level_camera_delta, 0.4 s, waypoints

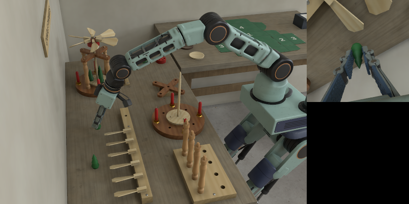R -227 812 1022, -39 92 8, -21 0 -98, 23. Base. Camera 900, 0 58 82, 100 1 0

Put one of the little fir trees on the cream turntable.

R582462527500564500477 B500500500
